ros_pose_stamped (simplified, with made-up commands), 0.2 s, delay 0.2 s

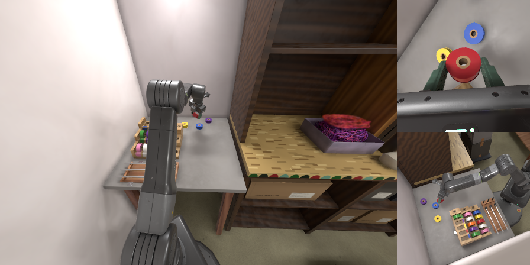R 603 -504 148, 40 -16 -90, -89 -29 -34, 55. Base. Camera -96 -51 619, 66 -45 -60, -56 -83 0
pose: {position: {x: 0.6035, y: -0.5038, z: 0.1481}, orientation: {x: -0.774, y: 0.594, z: -0.212, w: 0.059}}
gripper: {position: 0.0553}
base: {forward: 0.0000, left: 0.0000, turn_left: 0.000}

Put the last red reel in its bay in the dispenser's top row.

pose: {position: {x: 0.6313, y: -0.4300, z: 0.1743}, orientation: {x: -0.708, y: 0.685, z: -0.124, w: 0.121}}
gripper: {position: 0.0505}
base: {forward: -0.0001, left: 0.0000, turn_left: 0.000}
